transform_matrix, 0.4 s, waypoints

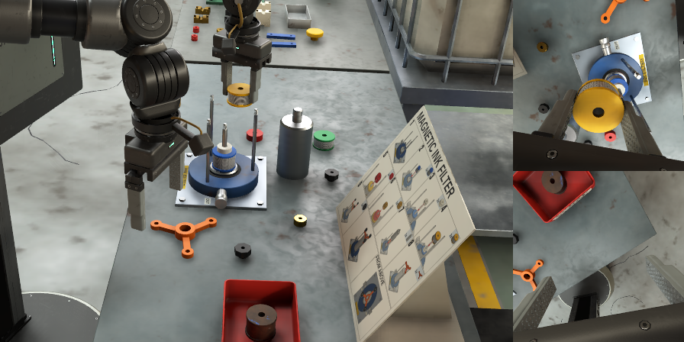R 563 -267 283, 0 0 -100, 0 -100 0, 110. L 506 185 259, 1 0 -100, -99 14 -1, 53. Base. Camera 1039 -1116 947, -30 80 -53, 92 38 5
right matrix: 1.000 0.000 -0.001 0.563 0.000 -1.000 0.001 -0.267 -0.001 -0.001 -1.000 0.283; gripper: 0.110
left matrix: -0.140 -0.990 0.009 0.506 -0.990 0.140 -0.002 0.185 0.001 -0.009 -1.000 0.259; gripper: 0.053
base: 0.000 0.000 0.000

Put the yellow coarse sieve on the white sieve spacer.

right matrix: 1.000 0.000 -0.001 0.563 0.000 -1.000 0.001 -0.266 -0.001 -0.001 -1.000 0.283
left matrix: -0.140 -0.990 -0.001 0.456 -0.990 0.140 0.001 0.230 -0.001 0.001 -1.000 0.229; gripper: 0.043
